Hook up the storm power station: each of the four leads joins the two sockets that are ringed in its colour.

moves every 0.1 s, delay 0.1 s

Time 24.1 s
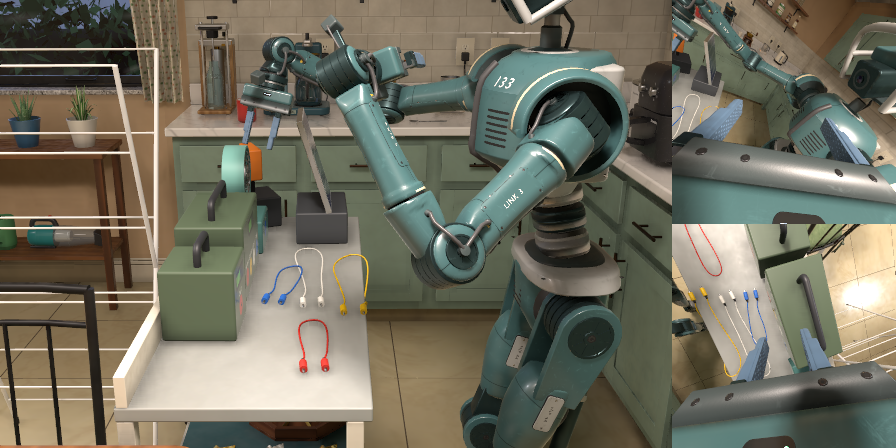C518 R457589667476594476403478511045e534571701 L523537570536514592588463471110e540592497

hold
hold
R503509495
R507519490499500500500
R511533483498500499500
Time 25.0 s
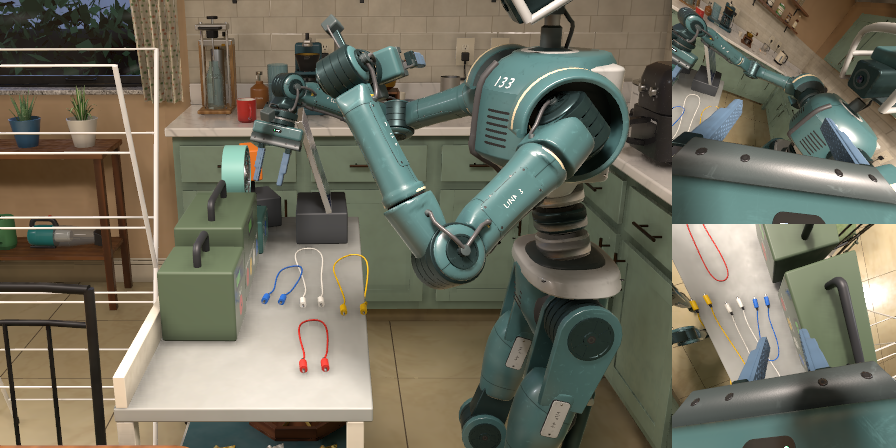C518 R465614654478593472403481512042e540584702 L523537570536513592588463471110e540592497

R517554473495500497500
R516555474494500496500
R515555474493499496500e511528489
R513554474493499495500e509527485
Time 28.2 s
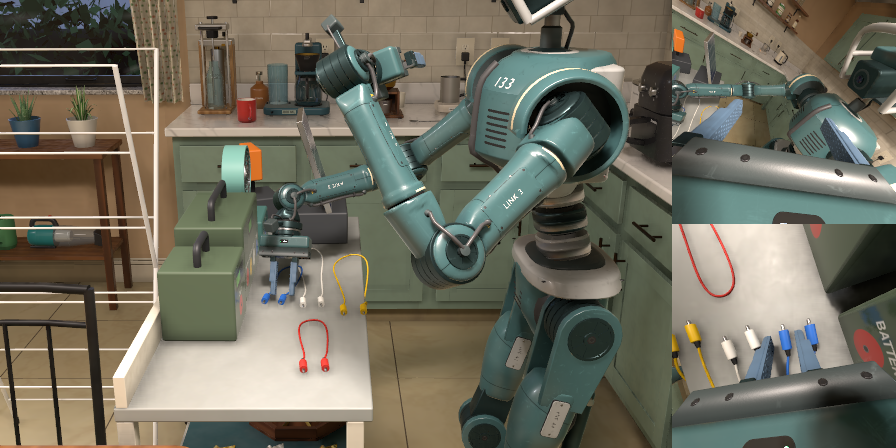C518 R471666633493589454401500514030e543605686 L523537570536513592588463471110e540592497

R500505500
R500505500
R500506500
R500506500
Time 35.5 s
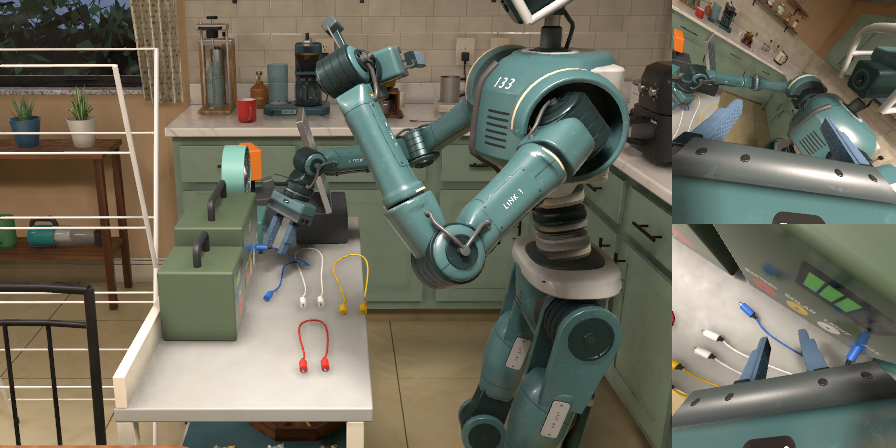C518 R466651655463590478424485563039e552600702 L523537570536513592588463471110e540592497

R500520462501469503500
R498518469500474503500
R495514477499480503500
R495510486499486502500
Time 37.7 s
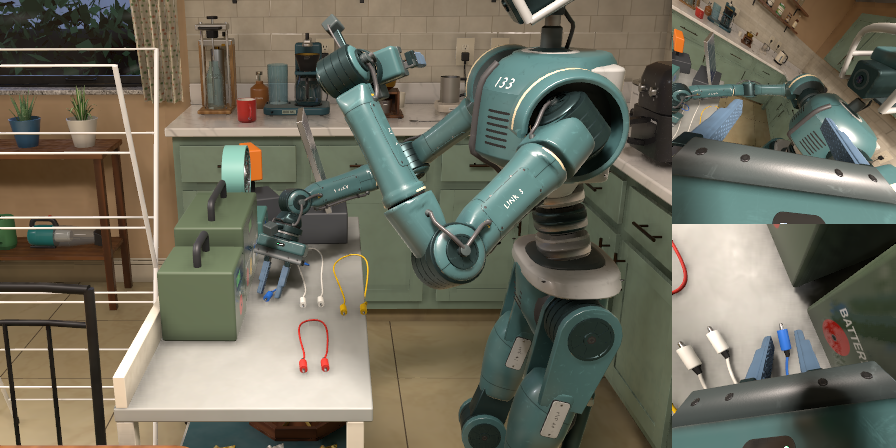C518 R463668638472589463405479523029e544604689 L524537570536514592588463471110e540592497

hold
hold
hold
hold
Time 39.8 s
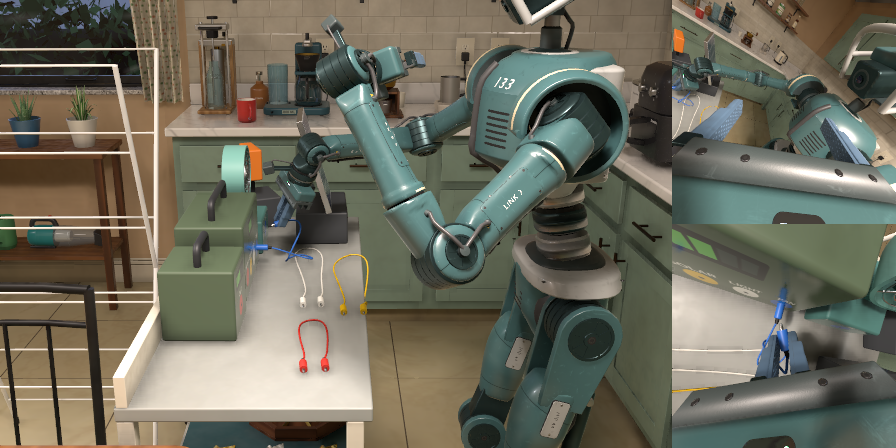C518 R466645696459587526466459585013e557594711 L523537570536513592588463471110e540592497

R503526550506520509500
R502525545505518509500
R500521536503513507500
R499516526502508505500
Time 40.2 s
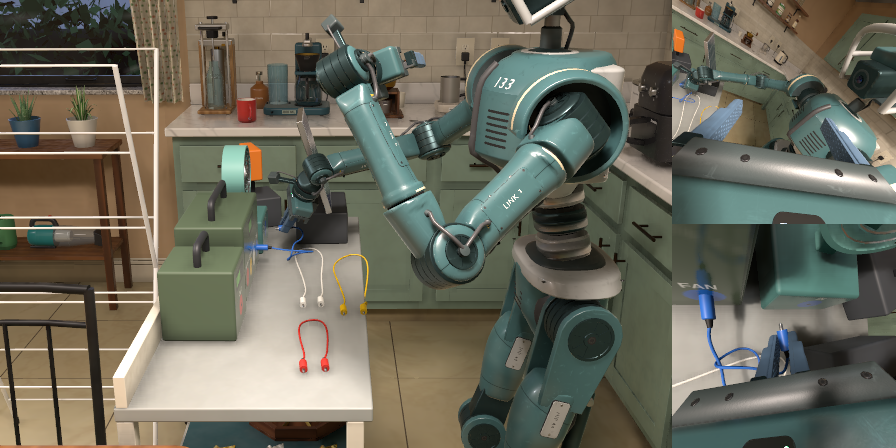C518 R467655715458580543494451587013e561597711 L523537570536513592588463471110e540592497

R498511516501505503500
R498507509
R498504506
R499503504500500500500
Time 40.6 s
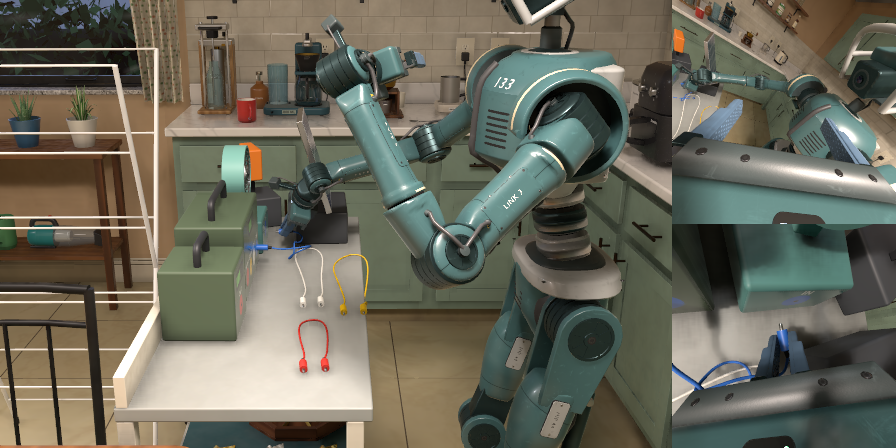C518 R466659721458578545499450587013e561598710 L523537570536513592588463471110e540592497

hold
hold
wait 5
R499500500
hold
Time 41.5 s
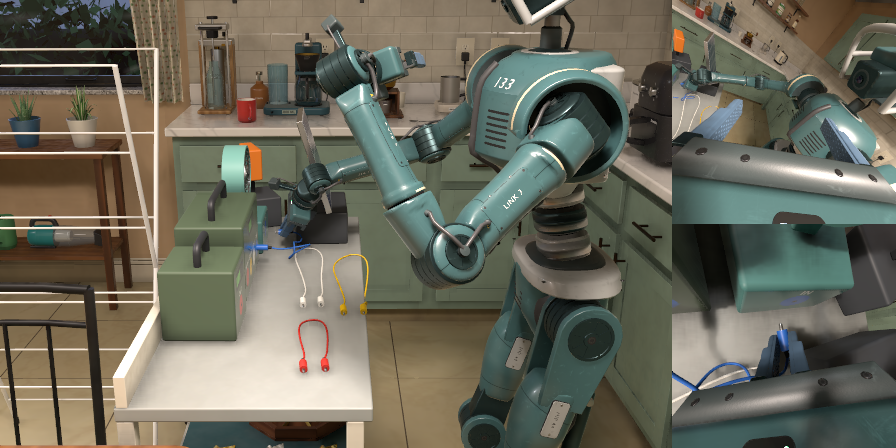C518 R466659721458578545500450587013e561598710 L523537570536513592588463471110e540592497

hold
hold
R496499507500501500500
R491499515500502501500
R488499516
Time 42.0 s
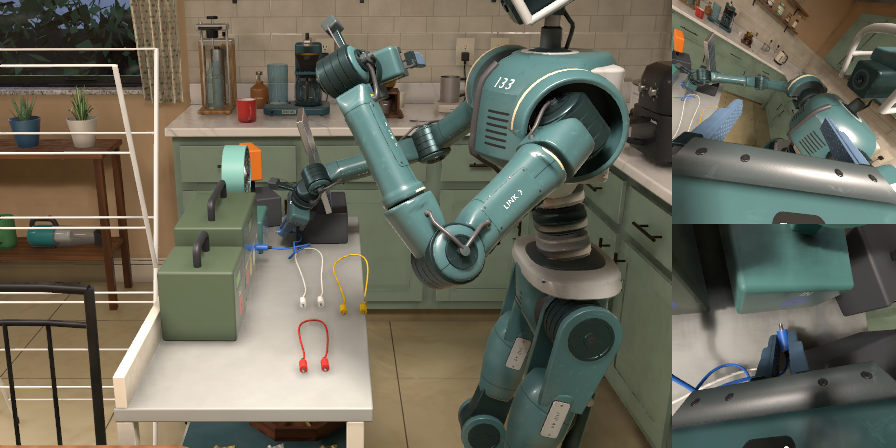C518 R465659723458578546501450587013e559598710 L523537570536513592588463471110e540592497

R488499513500501500500
R489498507
R491500502
R491500500e490497495
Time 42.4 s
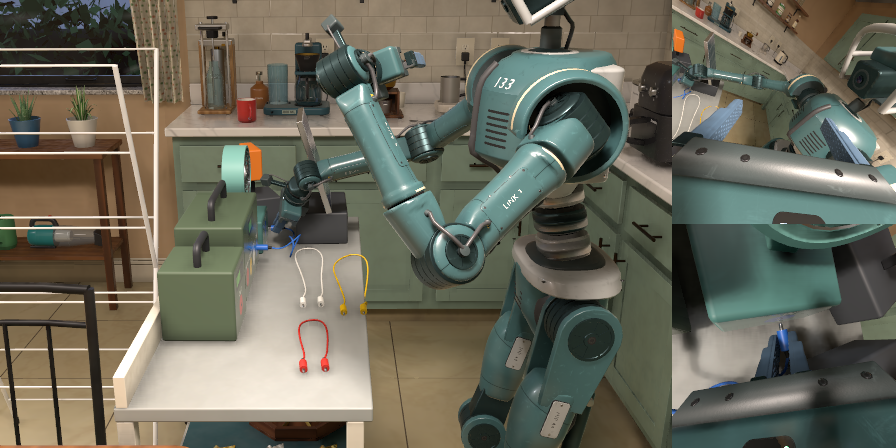C518 R460658728458578546502450587013e555597707 L523537570536513592588463471110e540592497

R490500500e488494496
R487499500e487494495
R484499500e487496493
R486499500e491498494
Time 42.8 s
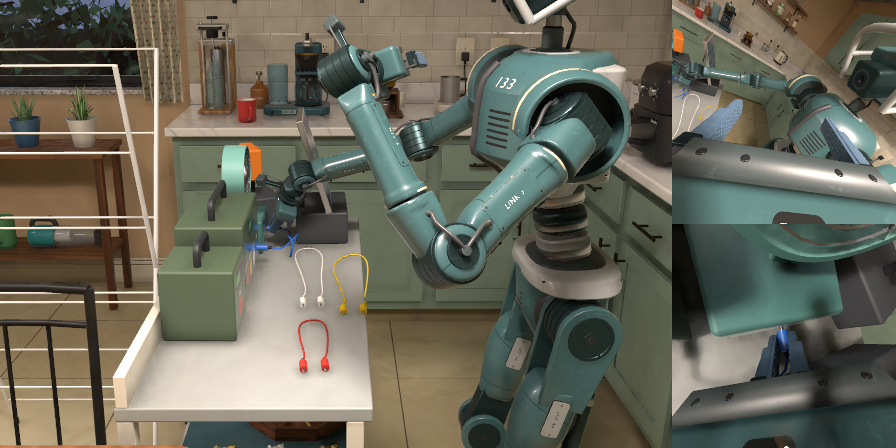C518 R458659728460579547502450586013e551595705 L524537570536513592588463471110e540592497

Re495499496
hold
hold
R496499500
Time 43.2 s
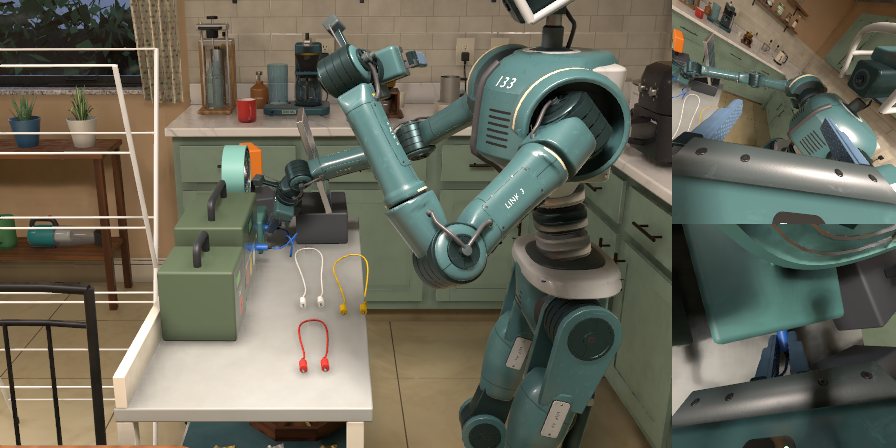C518 R457659728461579547502450586013e550595705 L524537570536513592588463471110e540592497

R500499500
R501499499
R501499499
hold
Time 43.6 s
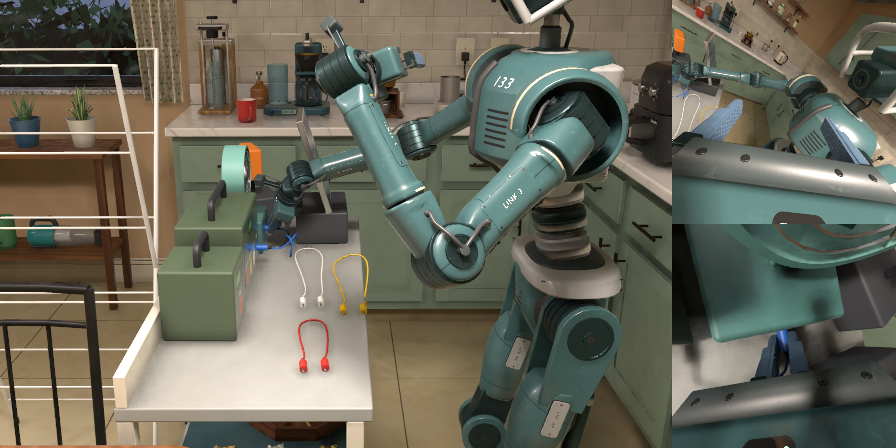C518 R457659728459579546502450587013e552595706 L523537570536514592588463471110e540592497

hold
R501499499500500500517
hold
hold
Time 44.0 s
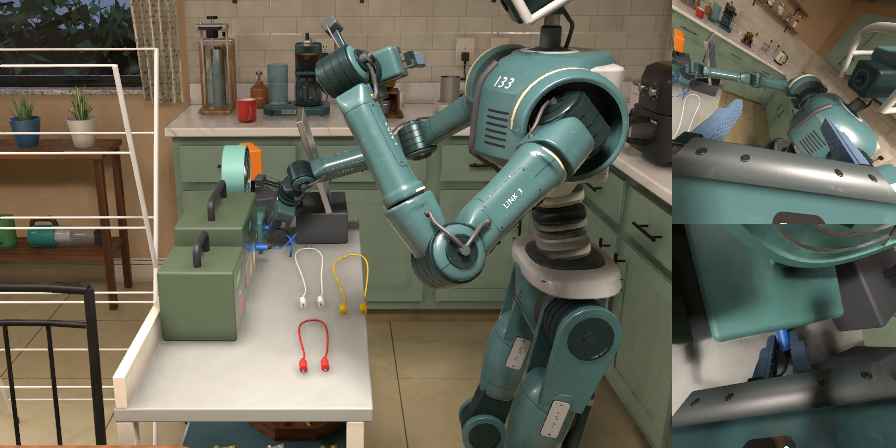C518 R457658728459578546502450587026e552595706 L523537570536513592588463471110e540592497

hold
R501496499
R505487496500499499500
R510480484500495496500
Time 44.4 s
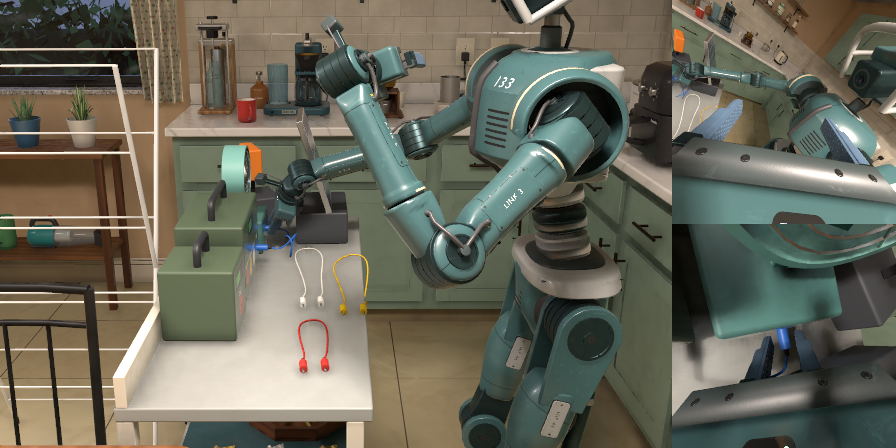C518 R458657727459578546502450587030e552595707 L523537570536513592588463471110e540592497

R514478468499489490500
R517482454498483486504
R518488445496479484500
R518494441494476483500
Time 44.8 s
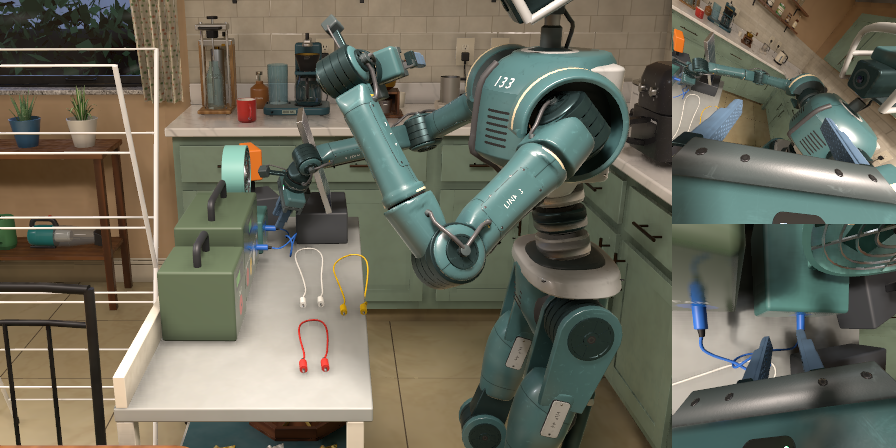C518 R465648709464587535473455585034e555590712 L523537570536513592588463471110e540592497

R518496439492474484503
R517498438490472486506
R516498438488471488500
R514500438487470489500
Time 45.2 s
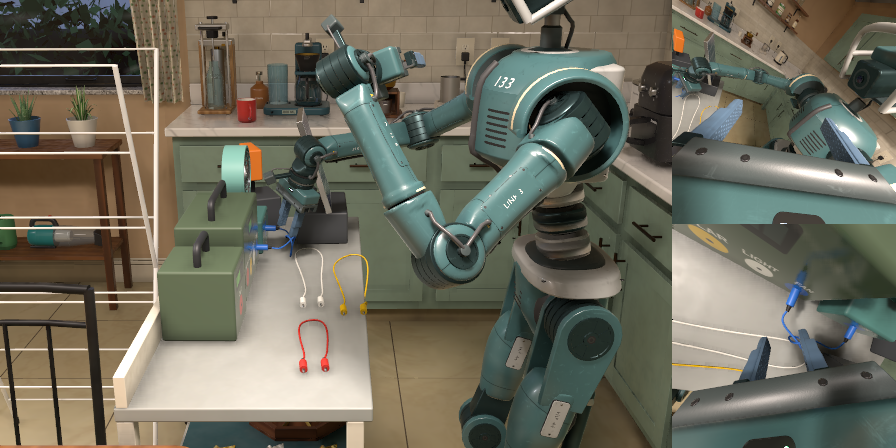C518 R472647683474596509433475570040e553590711 L523537570536513592588463471110e540592497

R513502438487471491500
R512506438487471493500
R512510439486471494500
R511515441485472495500
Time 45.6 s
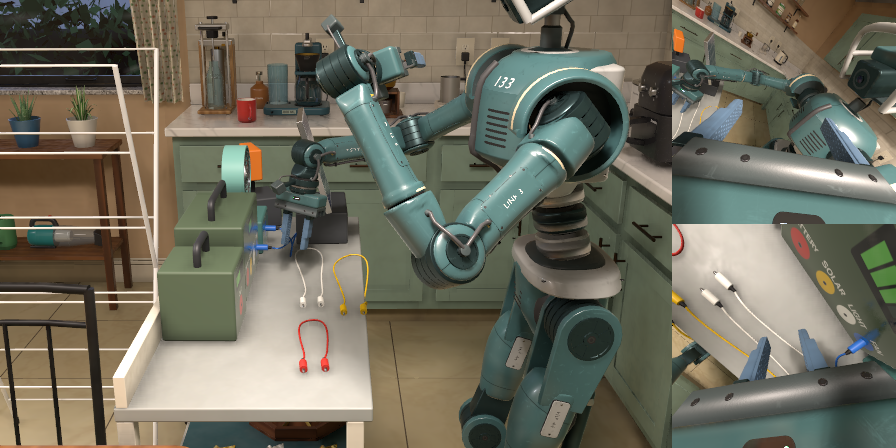C518 R477649659485598485409493541040e550592707 L523537570536513592588463471110e540592497

R511520444484473497500
R511522453485476499500
R509520465488481501500
R506515476491487501500
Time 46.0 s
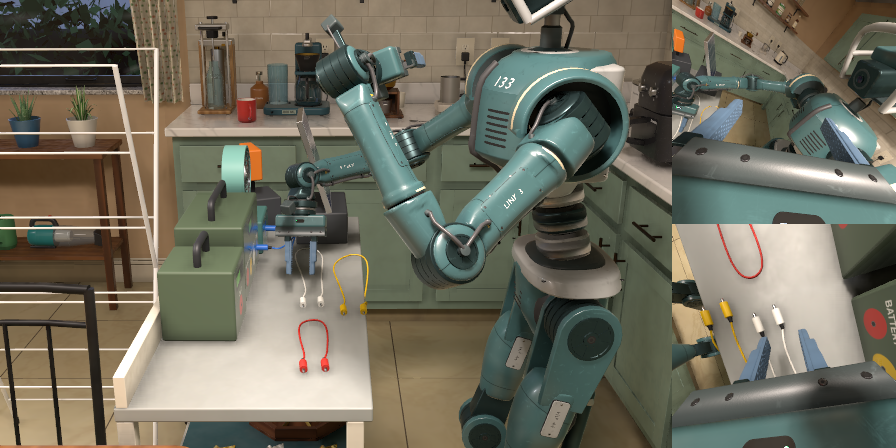C518 R482657637499592461400501505040e546598698 L523537570536513592588463471110e540592497

R503510484494492501500
R501506490496496501500
R501503494498497500500
R501502497499498500500
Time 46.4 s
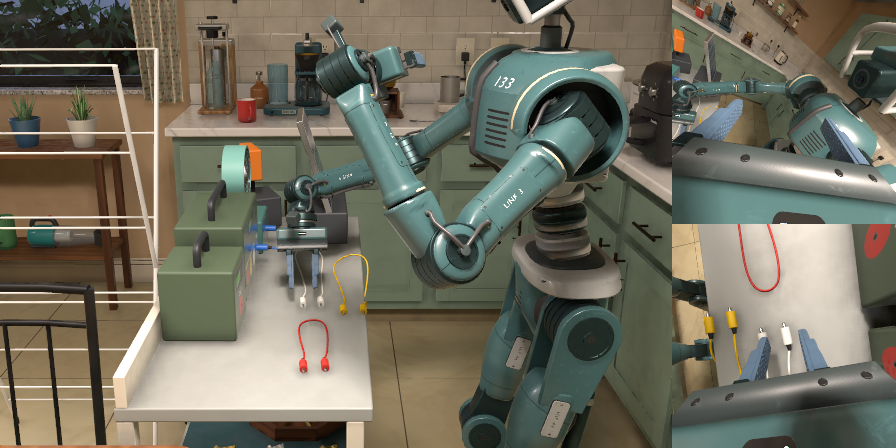C518 R483661630503588453400500493040e545602693 L523537570536514592588463471110e540592497

hold
hold
hold
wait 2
R499506500500501500490
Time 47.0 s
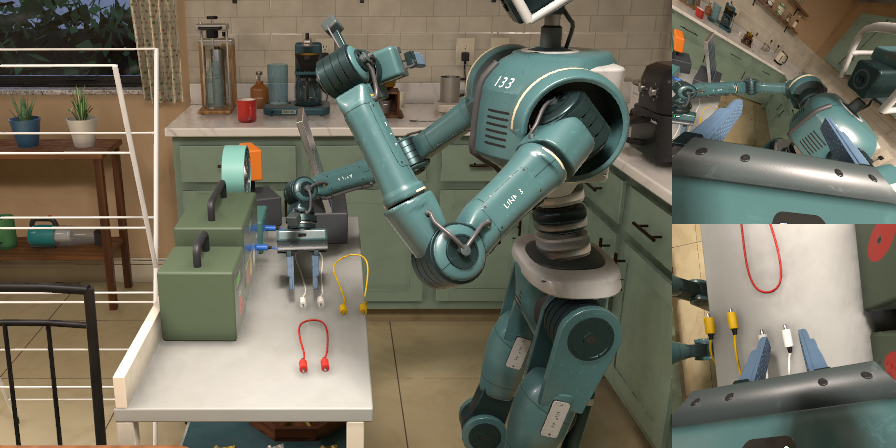C518 R483661630503588453400499493040e545602693 L523537570536513592588463471110e540592497

R498512499500502499500
R499514499
R499512499
R500510500
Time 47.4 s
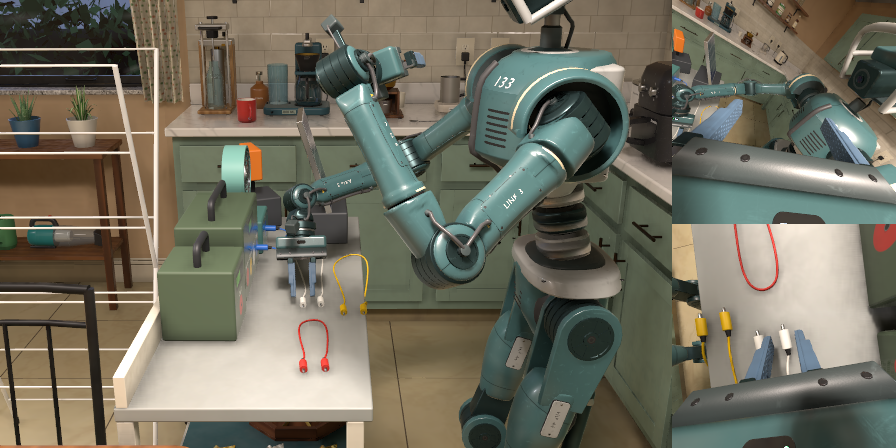C518 R482667629503588453400500494030e545604691 L523537570536513592588463471110e540592497

R500509500
R500507500
R500505500
R500503500
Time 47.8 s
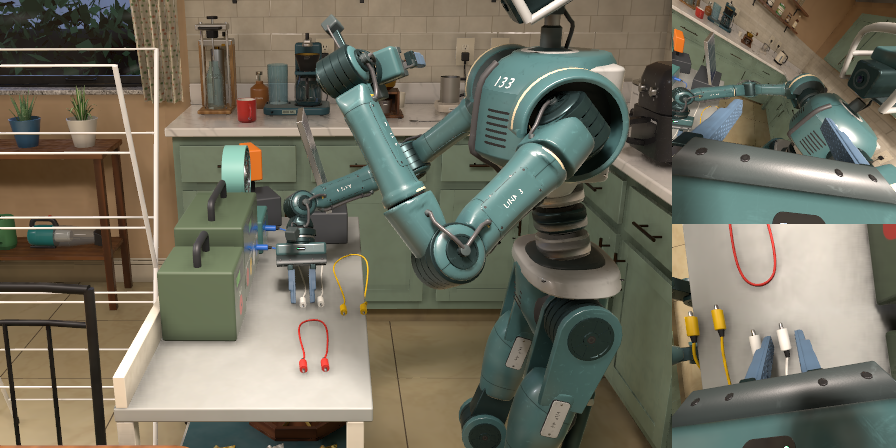C518 R482669629503588453400500494030e545604690 L523537570536513592588463471110e540592497

hold
hold
R500503500501500500470
hold
hold
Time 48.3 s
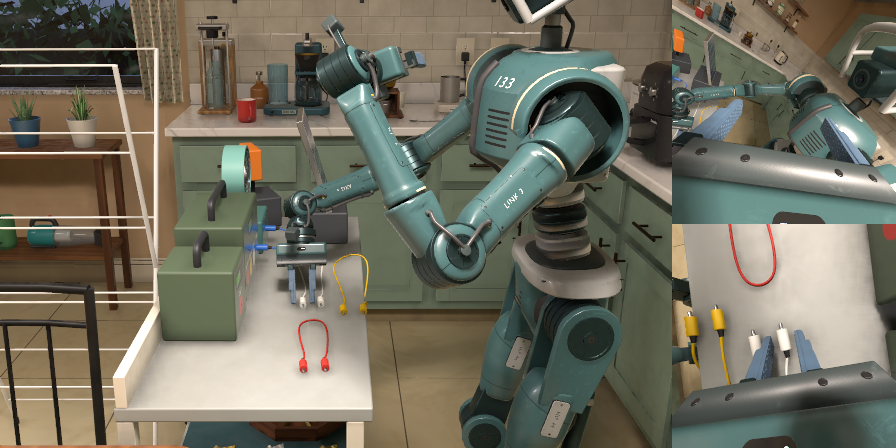C518 R482669629502588453400500494023e545604690 L524537570536513592588463471110e540592497

hold
hold
hold
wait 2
R501493500500501499500
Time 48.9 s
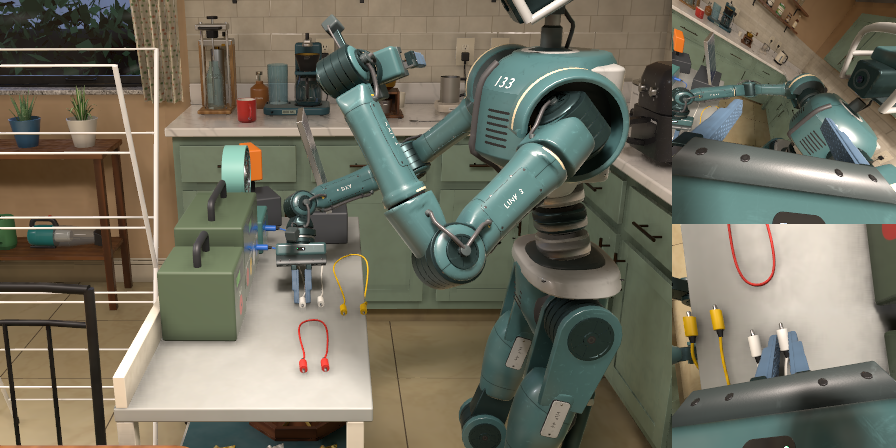C518 R482669629502588453400500494013e545604690 L524537570536513592588463471110e540592497

R500482503501504499500
R495473512505514499500
R491472522508523499500
R489473528508529499500e507491519
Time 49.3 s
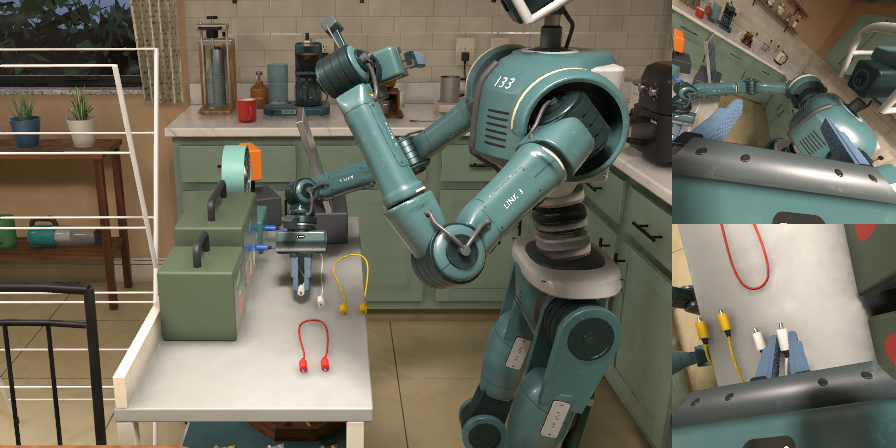C518 R481661633497591458400501509013e546602693 L523537570536513592588463471110e540592497

R488476532508532500500
R488480533506533500500
R487483533505533501500
R488490532503533502500
